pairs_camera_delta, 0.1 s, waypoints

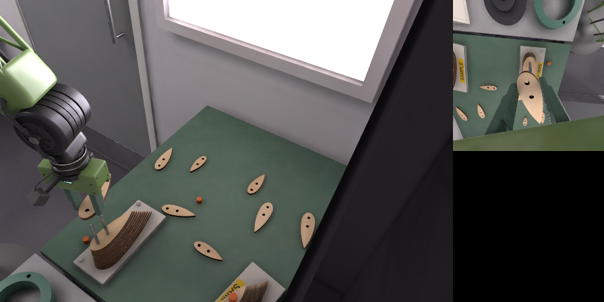R -286 121 726, -4 71 70, -97 -18 13, 39. Camera 827, 4 -71 -70

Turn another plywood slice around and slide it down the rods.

position x=-6 y=+28 z=+29 rotation rx=-0.8 ry=+13.6 rz=+13.3 grip=-3
